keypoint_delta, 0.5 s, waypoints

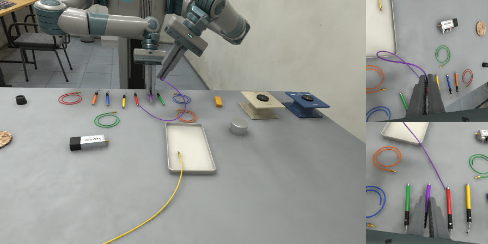R -80 392 765, 12 83 -55, -98 0 -20, 9. L -37 266 649, -47 87 -13, -86 -49 -17, 5. Camera 427, 8 56 83, 99 -13 0

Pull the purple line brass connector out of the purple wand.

R500518500515500503485500497 L545424439552518463548506461
